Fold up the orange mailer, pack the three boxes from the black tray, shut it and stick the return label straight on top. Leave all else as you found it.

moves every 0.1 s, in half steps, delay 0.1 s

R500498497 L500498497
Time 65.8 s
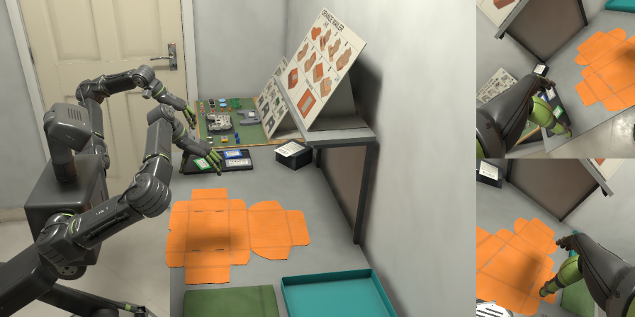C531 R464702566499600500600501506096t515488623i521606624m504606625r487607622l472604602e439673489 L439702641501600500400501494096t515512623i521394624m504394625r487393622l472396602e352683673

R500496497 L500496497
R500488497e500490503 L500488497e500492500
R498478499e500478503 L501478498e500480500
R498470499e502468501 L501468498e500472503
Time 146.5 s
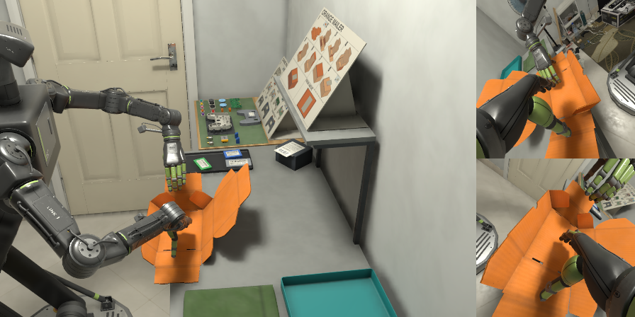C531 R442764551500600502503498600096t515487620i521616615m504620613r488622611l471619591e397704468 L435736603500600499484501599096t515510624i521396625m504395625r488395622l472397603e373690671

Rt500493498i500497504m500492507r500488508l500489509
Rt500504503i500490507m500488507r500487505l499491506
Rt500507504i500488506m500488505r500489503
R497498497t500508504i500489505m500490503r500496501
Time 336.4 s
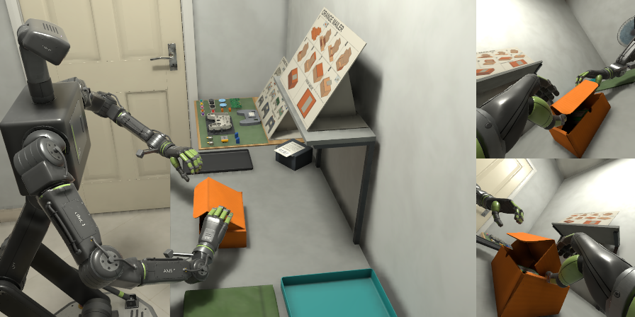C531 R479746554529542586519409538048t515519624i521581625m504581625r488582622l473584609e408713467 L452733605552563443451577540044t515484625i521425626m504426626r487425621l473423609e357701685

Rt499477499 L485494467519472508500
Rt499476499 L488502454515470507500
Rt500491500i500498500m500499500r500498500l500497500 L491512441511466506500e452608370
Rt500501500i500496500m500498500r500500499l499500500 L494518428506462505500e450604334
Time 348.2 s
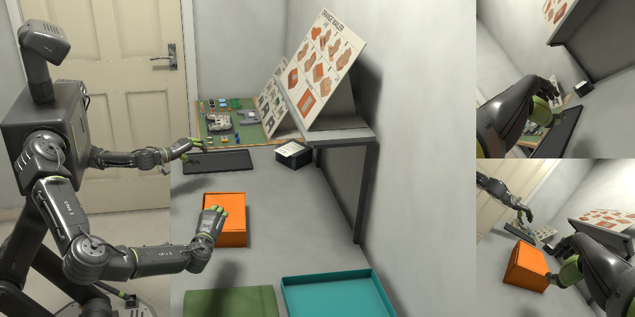C531 R475733534517569570512428568045t515517624i521577625m504577625r488578622l473580609e409687448 L459735643563564544447577464037t515479625i521427626m504427625r488427621l472425609e344734642

hold
hold
L497496500
B500500499
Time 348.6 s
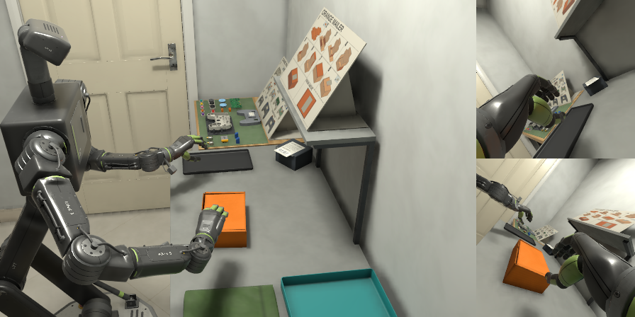C531 R475733534517569570512428568045t515517624i521577625m504577625r488578622l473580609e409687448 L459735648560562550452579461037t515479625i521427626m504427625r488427621l472425609e345735640

B503504491
B508510475
B514516458
B519520446
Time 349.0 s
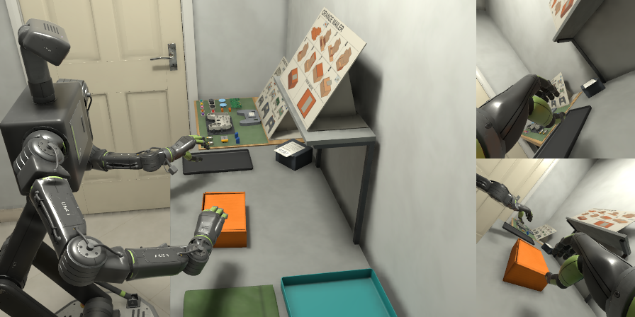C531 R475733531520569570514428568045t515517624i521577625m504577625r488578622l473580609e406687448 L462734646562562548451579463037t515479625i521427626m504427625r488427621l472425609e349735643

B522523438
B522524435
B520522440
B517519449
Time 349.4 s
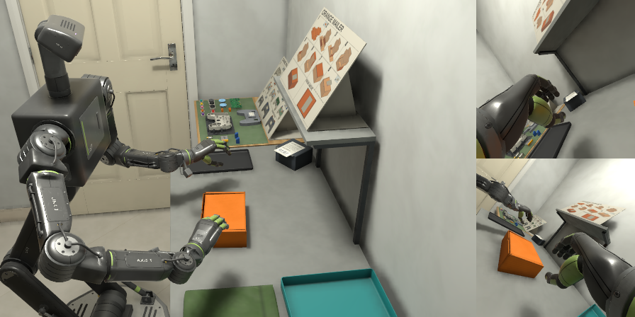C531 R476733521532569565526428564045t515517624i521577625m504577625r488578622l473580609e392687450 L485735635570562536445579472037t515479625i521427626m504427625r488427621l472425609e372735652

B513514461
B508508477
hold
hold
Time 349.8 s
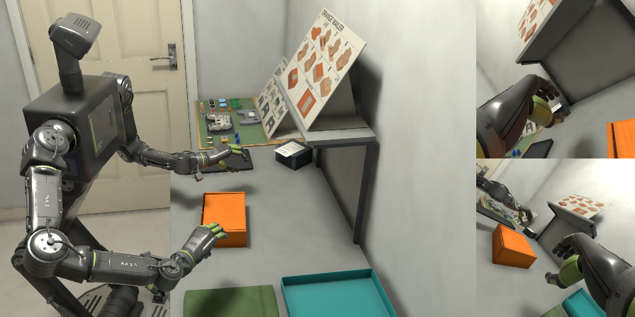C531 R475733513540569560534428561045t515517624i521577625m504577625r488578622l473580609e383687453 L498735625574562527442578479037t515479625i521427626m504427625r488427621l472425609e388735656

hold
hold
hold
hold
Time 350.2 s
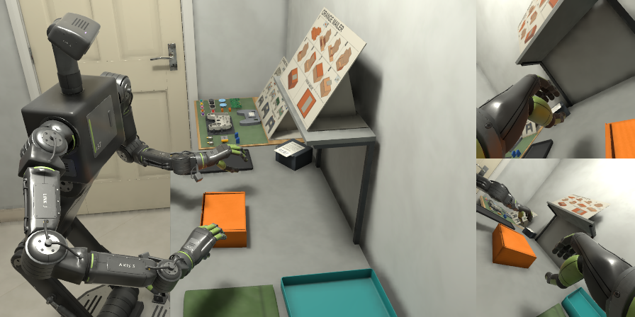C531 R475733512540569560534428560045t515517624i521577625m504577625r488578622l473580609e384687452 L497734625574562528442579479037t515479625i521427626m504427625r488427621l472425609e388735656

hold
hold
hold
hold
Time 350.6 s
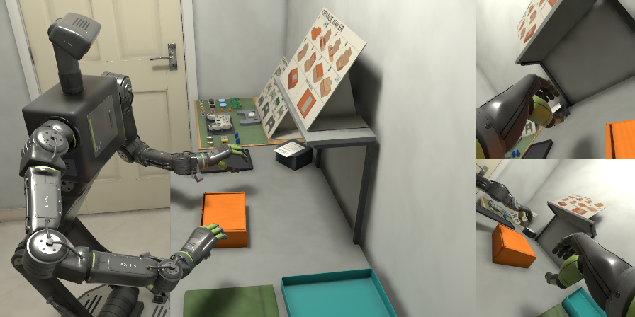C531 R475733512540569560534428560045t515517624i521577625m504577625r488578622l473580609e384687453 L497735625574562528442579479037t515479625i521427626m504427625r488427621l472425609e388735656

L519508531503492497500
L539518560504484493500
L547522572504482493500
L545520571504482493500t500499500i500501500m500501500l500501500
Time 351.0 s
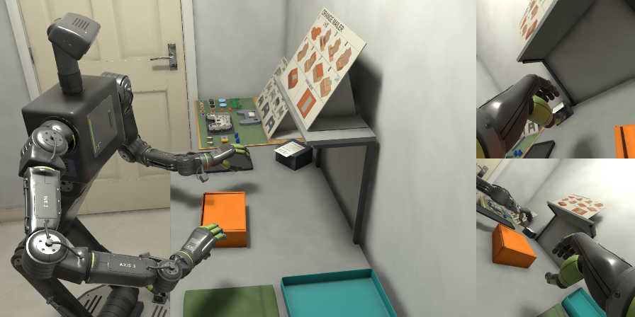C531 R475733512540569560534428560045t515517624i521577625m504577625r488578622l473580609e384687453 L502737632573559533445580477036t515479625i521427626m504427625r488427621l472425609e390735656

L544518570505482491500e537496502
L545518568505482491500e542496503
L545520568504482493500e544496497
L544522570504480493500r500501500l500501500e546494494
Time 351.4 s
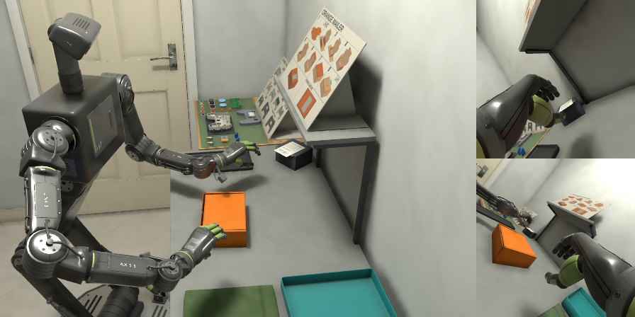C531 R475733512540569560534428560045t515517624i521577625m504577625r488578622l473580609e384687453 L512741647572554545454584473035t515478625i521428626m504428625r488427621l472425609e398734656

L545522568505482491500
L546526567506484489500t500498500i500502500r500502500l500502500
L547534559510490488500t500499500i500501500m500501500l500501500
L545540550511494486500t500498500i500502500r500502500l500502500
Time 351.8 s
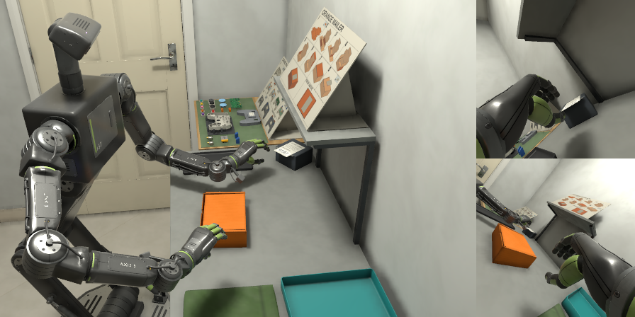C531 R475733512540569560534428560045t515517624i521577625m504577625r488578622l473580609e384687453 L522746663568547556464588470034t515478625i521429626m504428625r488428621l472426609e409732655

L535530536508498491500m500502500
L519516521504500495500
L507504511
hold
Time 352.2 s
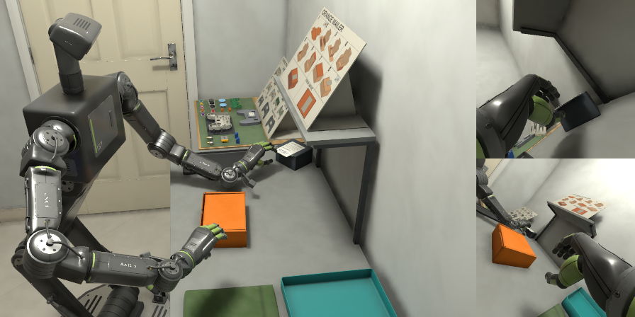C531 R475733512540569560534428560045t515517624i521577625m504577625r488578622l473580609e384687452 L531752671570538560472593475031t515476625i521431626m504430625r488430621l472428609e420729653

hold
hold
hold
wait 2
L494498501
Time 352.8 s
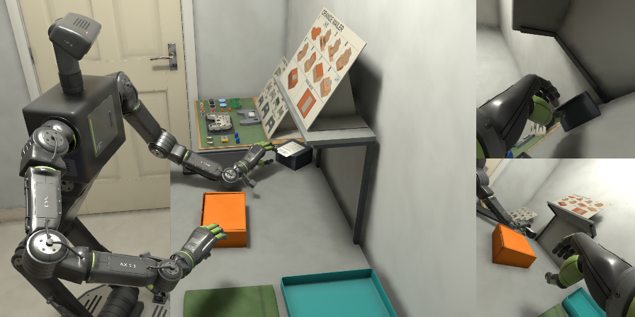C531 R475733512540569560534428560045t515517624i521577625m504577625r488578622l473580609e384687452 L531753671570538560471593475031t515476625i521431626m504430625r488430621l472428609e420729653

L493498499
hold
hold
L500498503t500499500i500501500m500501500l500501500
L511498506
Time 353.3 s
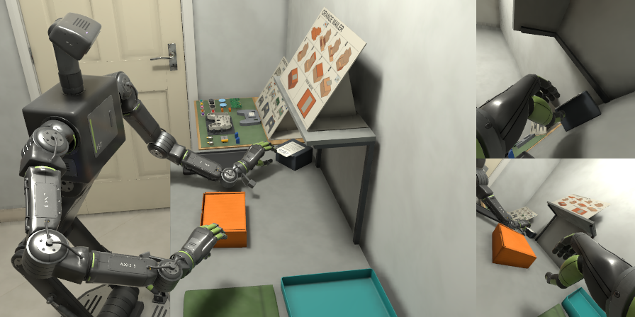C531 R475733512540569560534428560045t515517624i521577625m504577625r488578622l473580609e384687452 L530753671570538560471593475031t515476625i521431626m504430625r488430621l472428609e420729653

L521496512
L524498518
L523498519
L522498521
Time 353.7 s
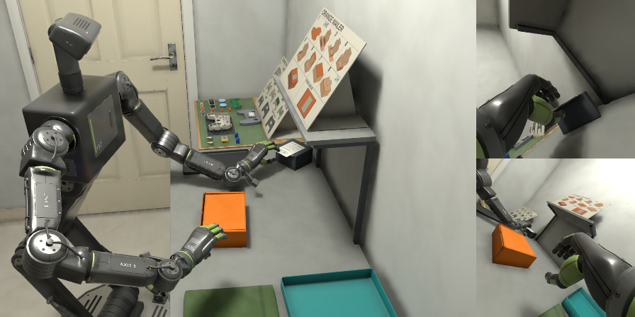C531 R475733512540569560534428560045t515517624i521577625m504577625r488578622l473580609e384687452 L534753673570538560471593475029t515475625i521432626m504431625r488430621l472429609e424727652

L522496521
L519496518
L513498513
L506498508
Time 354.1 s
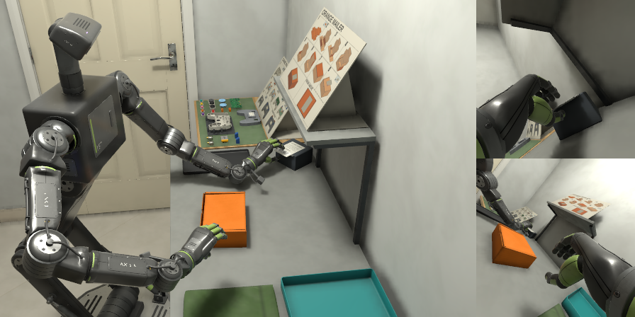C531 R475733512540569560534428560045t515517624i521577625m504577625r488578622l473580609e384687452 L539752677570538560472593475029t515475625i521432626m504431625r488430621l472429609e430724651

hold
hold
Lt500494500i500506500m500505500r500504500l500505500
hold
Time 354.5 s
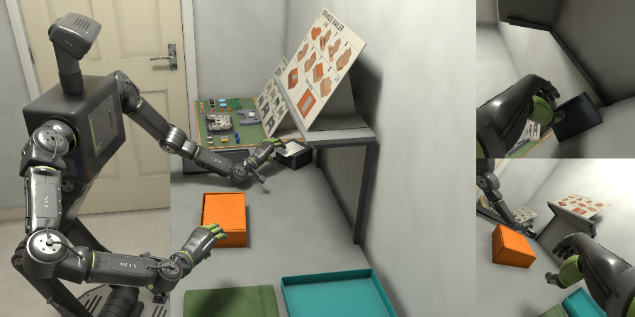C531 R475733512540569560534428560045t515517624i521577625m504577625r488578622l473580609e384687452 L540752678570538560471593475029t515475625i521432626m504431625r488430621l472429609e431723651

Lt500494500i500506500m500505500r500505500l500505500
Lt500494500i500506500m500505500r500505500l500506500
Lt499494500i500506500m500505500l500506500
Lt499494500i500506500m500505500r500505500l500506500
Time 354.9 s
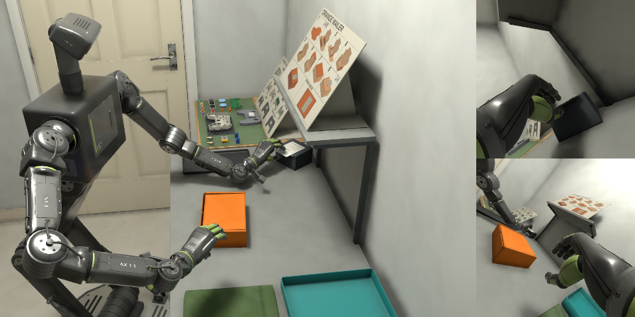C531 R475733512540569560534428560045t515517624i521577625m504577625r488578622l473580609e383687452 L540753678570538560471593475013t516467625i521440626m504438625r488437621l472437609e431723651

Lt500494500i500507500m500505500r500505500l500506500
Lt500494500i500507500m500505500l500506500
Lt500494499m500505500r500505500l501506500
Li500503499m500505500r500505500
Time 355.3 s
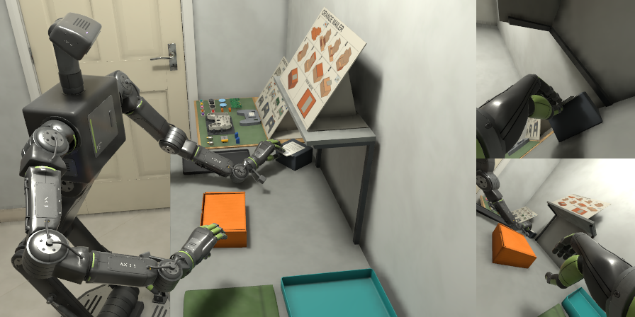C531 R475733512540569560534428560045t515517624i521577625m504577625r488578622l473580609e384687452 L540752678570538560471593475001t515461625i521446626m504445625r488442621l472444610e431723651

Lt500495498i500505498m500500499r500510500l500506500
Lt501489496i499508497m500501498
Lt501484494i499511496m500502498
Lt502483494r500503499
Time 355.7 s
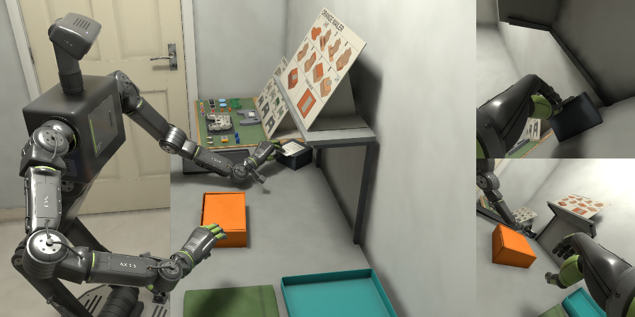C531 R475733512540569560534428560045t515517624i521577625m504577625r488578622l473580609e384687452 L540752678570538560471593475000t515460625i521448626m504446624r487449623l472451610e431723651

Lr500504498
hold
Lr501504498
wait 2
L497494500
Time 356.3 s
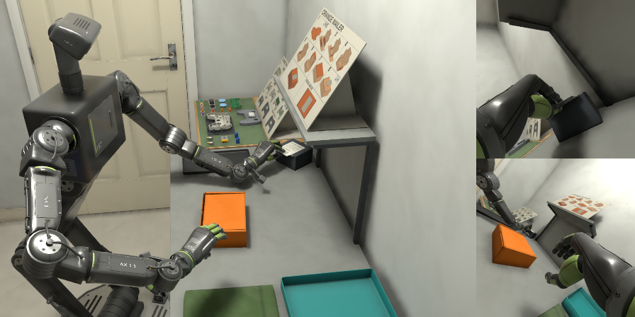C531 R475733512540569560534428560045t515517624i521577625m504577625r488578622l473580609e384687452 L540752678570538560471593476000t515459625i522448626m504447624r487449622l472451610e431723651

L496488499
L494484498
L493482496
L493472496501500498500
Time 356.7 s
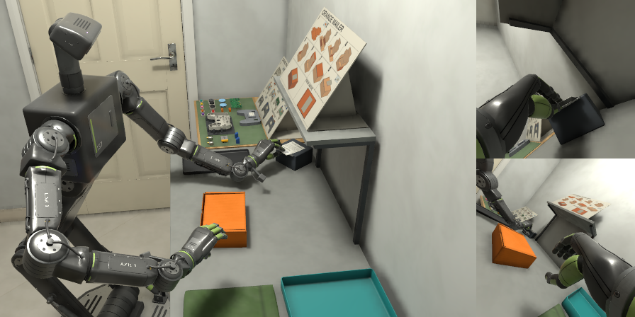C531 R475733512540569560534428561045t515517624i521577625m504577625r488578622l473580609e384687452 L540750678570538560471593475000t515458624i522448626m504446625r488452621l472451610e430724652

L493462496503498497500t501487495m500504498
L491460495504498495500
L491460492504500495500
L494460495505502494500
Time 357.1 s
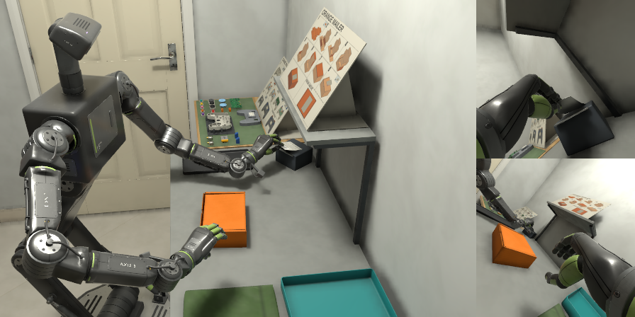C531 R475733512540569560534428560045t515517624i521577625m504577625r488578622l473580609e383687452 L538743676571535562473594477000t515458624i522448626m504446625r488453621l472451610e426725655

L494460498508500491500
L494460498510500488500
L494460498511500486500
L496462499510500488500
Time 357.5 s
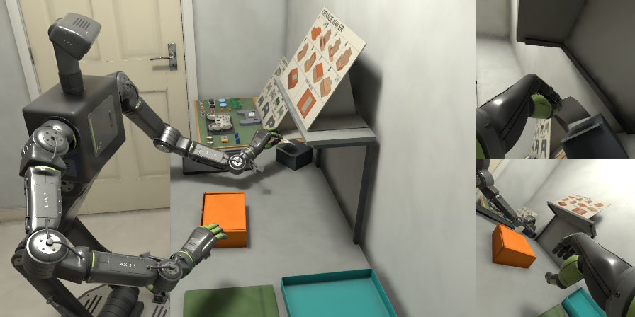C531 R475733512540569560534428560045t515517624i521577625m504577625r488578622l473580609e384687452 L537734676573526563480597483000t515458624i522448626m503446625r488453621l472451610e425725657

L497462497510500488500
L497476497
L497490500
Lm501505497
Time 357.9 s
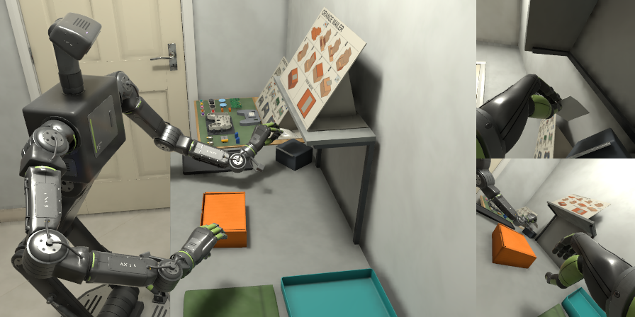C531 R475733512540569560534428560045t515517624i521577625m504577625r488578622l473580609e384687452 L537728675574518565487598489000t515458624i522448626m503446625r488453621l472451610e425724658

hold
hold
L469494472500508500500
L440490443500518500500
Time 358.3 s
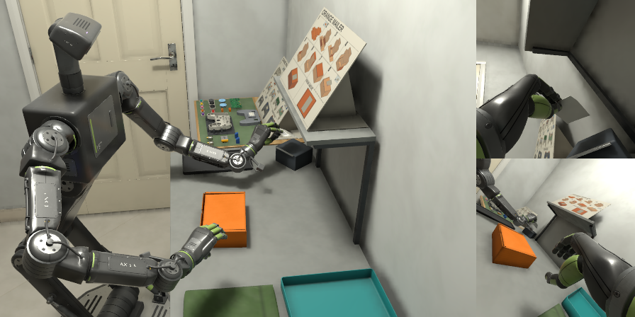C531 R475733512540569560534428560045t515517624i521577625m504577625r488578622l473580609e384687452 L536728674575518564487598489000t515458624i522448626m504446624r488453621l472451610e425724658

L427490435498520499500
R498498506497500500500t500501500r500498500l500498500 L430488434500520497500
R507498526488500508500t501506500i500498500m500499500 L432488434501520498500
R516498550480500515500t500504500i500496500m500496500r500496500l500496500 L432490434500520500500
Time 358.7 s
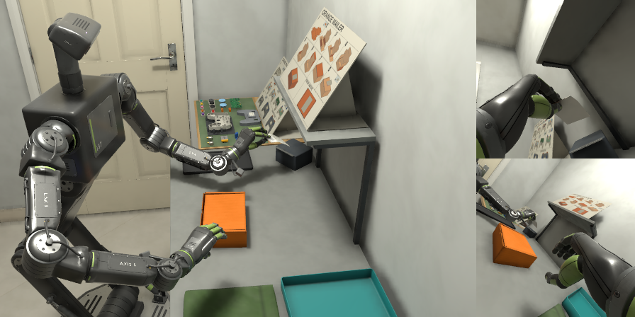C531 R475733513539571559535429562044t515517624i521577625m504577625r488577622l473579609e384687452 L522726659584517552485598491000t515458624i522448626m504446624r488453621l472451610e410728664

R517496561475502518500t501508499i500496500m500498500 L432490434500520500500
R516496562473502517500t500502500i500496500m500497500r500496500l500496500 L433490437500520500500
R516496560473502517500t500504500m500499500 L434490435500520500500
R516498562475502518500t501511498i500494499m500497500r500496500l500496500 L435492431501520498500
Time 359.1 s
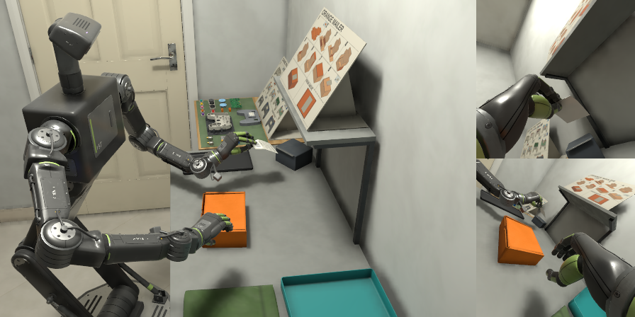C531 R479734526528585544543448574034t515524624i521572625m504573625r488572622l473575609e393680453 L507724644590518539483598493000t515458624i522448626m504446624r488453621l472451610e398729668

R516498560475502518500t500501500i500497500m500496500 L442494429500518497500
R517498561473500517500t499501501i500496501r500496500l500496500 L446498424498518499500
R517498561473500517500i500498501m500496501 L451500421500516500500
R516498560472502518500t500503499i500498499m500499500r500496500l500496500 L454502421500516500500
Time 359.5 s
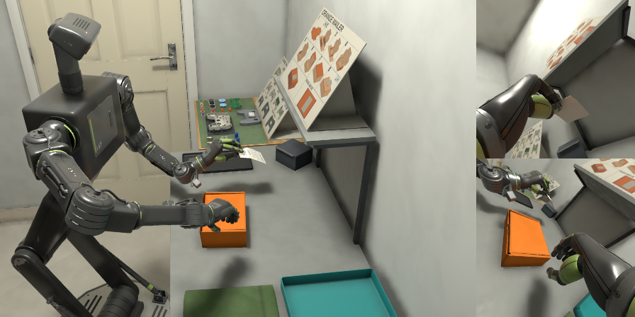C531 R483734539516595526549470582026t515527624i521567626m504569625r488568622l473570609e411663460 L495723627595518526483598496000t515458624i522448626m504446624r488453621l472451610e391730668

R515498557472502518500t501515496i499492498m500495499 L455502419499516502500
R516498552473502517500t500503500i500497500m500499500 L454504418499516502500t502488496i498510496m500506497
R509498533484502510500t501508498i500494499m500497499 L455504416500516500500
R501498511t499493502i500503501m500499501 L458506419500516500500
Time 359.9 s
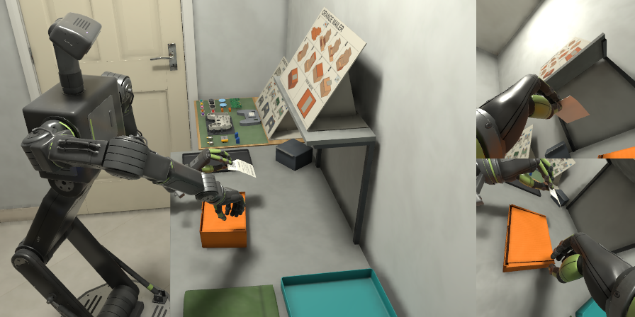C531 R486735551504600506552493585014t515535623i521562625m504566625r488565622l473567609e430642483 L485724608597519515482598497000t515458624i521448626m504446624r488453621l472451610e387732662

L461510416500514503500
L463518413501514506500
Rt500497501 L471528416501514506500
L477536427499512507500
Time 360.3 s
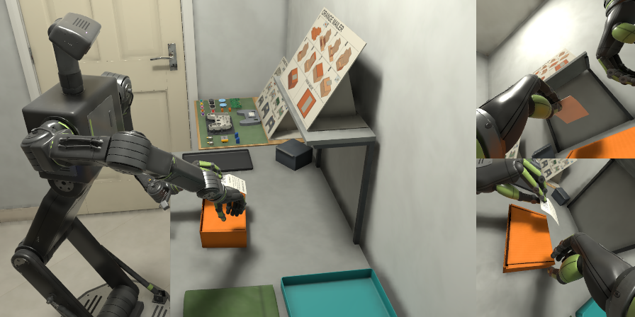C531 R486735551504600506553493585020t515530624i521564625m504565626r488565622l473567609e431640486 L477728589598521504479598499000t515458624i520448626m504447624r488453621l472451610e386735654

L489528457
L494516485
L497506500
hold
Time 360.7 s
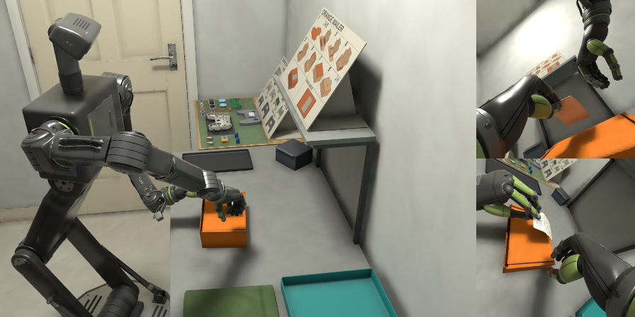C531 R486735551504600506553493585021t515529625i521565625m504565626r488565622l473567609e431640486 L475734581597524501476597500000t515458624i520448626m504447624r488453621l472451610e386737648

hold
hold
hold
hold
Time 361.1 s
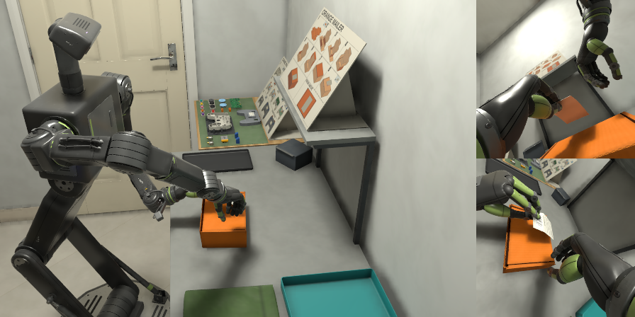C531 R486735551504600506553493585021t515529625i521565625m504565626r488565622l473567609e431640486 L475734581597524501476597500000t515458624i520448626m504447624r488453621l472451610e386737648

hold
R498498499
hold
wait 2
R501502521497498500500 L497510500497500500500
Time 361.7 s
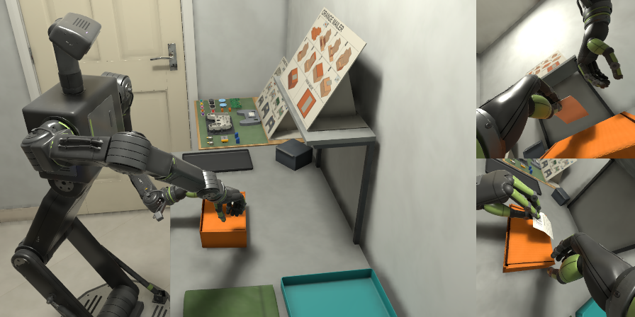C531 R486735551504600506553493585021t515529625i521565625m504565626r488565622l473567609e431640485 L475734581597524501476597500000t515458624i520448626m504447624r488453621l472451610e386737648

R505508541496498502500 L496520502494500501500
R509508552495498503500 L495524503493502499500
R509508552495498503500 L494524501492502501500
R509510549496496502500 L494522501496500505500
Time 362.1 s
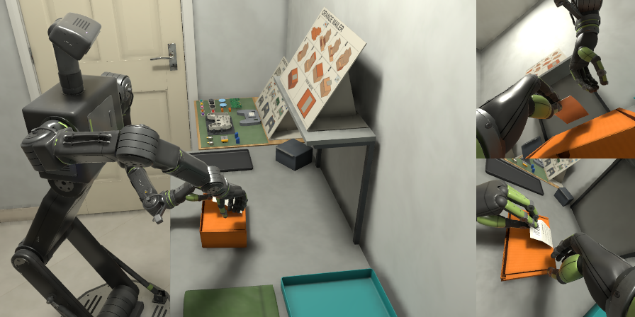C531 R487737559502600503551497586021t515529625i521565625m504565626r488565622l473567609e435640493 L475738581597524499476597496000t515459624i520448626m504447624r488453621l472451610e386737648

R506512546496496502500 L493516499499500507500
R502512545 L493514499500500510500
R502514545497500500500 L492514501500500513500
R502516545 L490512500502502517500
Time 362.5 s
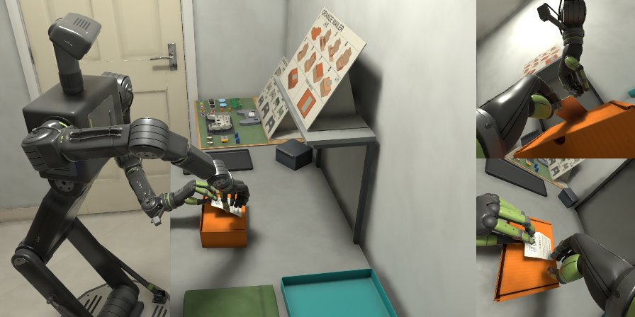C531 R488740570500600500550500587021t515529625i521565625m504565626r488565622l473567609e440641505 L474743581595530498470595494000t515459624i520448626m504447624r488453621l472451610e385737647

R499516546 L493510499499502520500
R499516546 L494506501500500513500
R500516541 L496500499
R498510524
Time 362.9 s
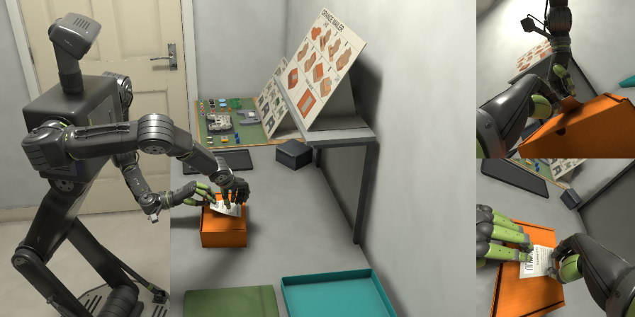C531 R489744580500600500550500587021t515529625i521565625m504565626r488565622l473567609e442644515 L472745581591540498460591495000t515459624i520448626m504447624r488453621l472451610e381737648

hold
hold
hold
hold
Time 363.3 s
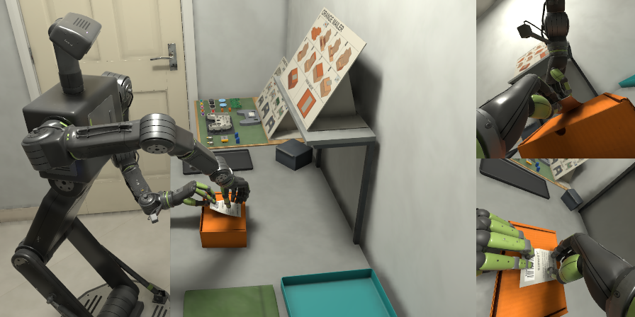C531 R489745582500600500550500587021t515529625i521565625m504565626r488565622l473567609e443645518 L472745581592540498460591495000t515459624i520448626m504447624r488453621l472451610e381737648

hold
hold
R497498497
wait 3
R500510500e504522493 L498500499499500502500
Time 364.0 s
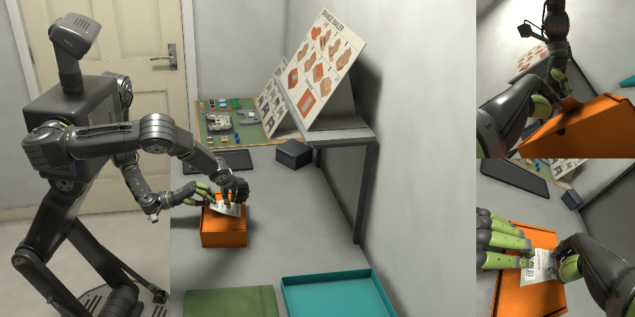C531 R488745582500600500550500587021t515529625i521565625m504565626r488565622l473567609e443645518 L472745581592540498460591495000t515459624i520448626m504447624r488453621l472451610e381737648

R503524500 L500502500500500503500
R501528498
R500522500 L498500499500500503500
R498514499
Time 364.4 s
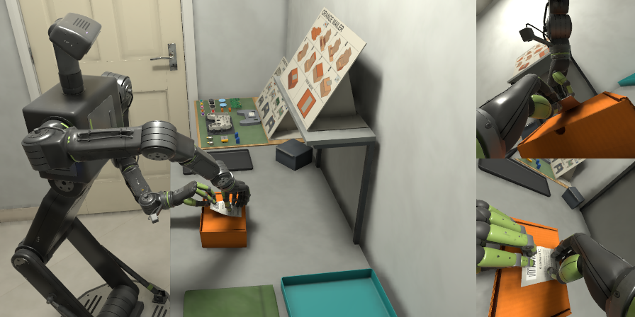C531 R489750582500600500550500587021t515529625i521565625m504565626r488565622l473567609e443650517 L473746581591541498458591495000t515459624i520448626m504447624r488453621l472451610e381737648

hold
hold
Rt501499500
hold
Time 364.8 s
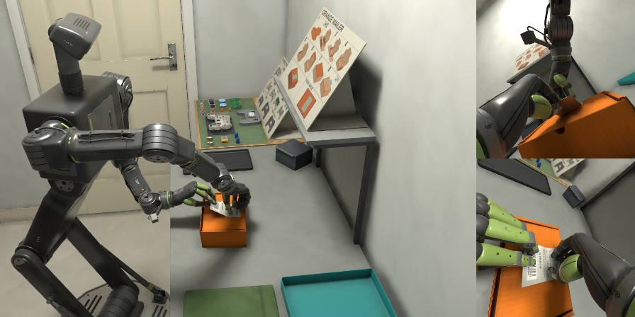C531 R489751582500600500550500587020t514530624i521565625m504565626r488565622l473567609e443652517 L472746581590543498457590495000t515459624i520448626m504447624r488453621l472451610e381737647

Lt501488496i500509497m501506497
hold
Rt502498501
hold
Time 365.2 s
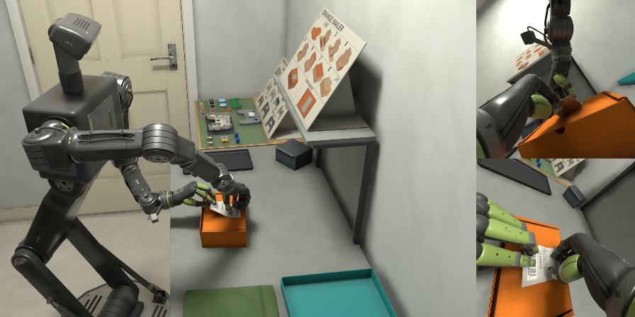C531 R489751582500600500550500587020t514530624i521565625m504565626r488565622l473567609e443652517 L472746581591542498457590495000t515459625i521449626m504447624r488453621l472451610e381737647

Rm500499500
hold
R496502499
R496506499
R494508501m500501500
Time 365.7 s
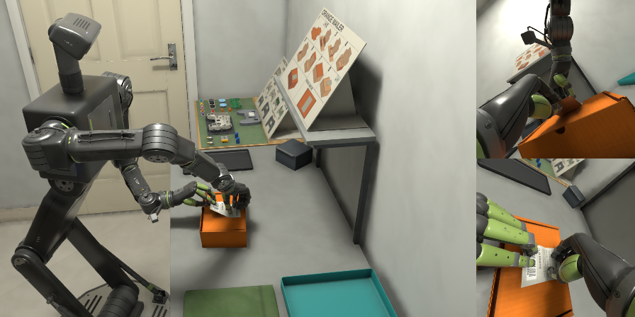C531 R490751582500600500550500587019t515530624i521565625m504564626r488565622l473567609e443652517 L472746581590543498457590495000t515459625i522449626m504447624r488453621l472451610e381737647

R494510501t502497500m500501500
hold
R493510499
Ri501500500
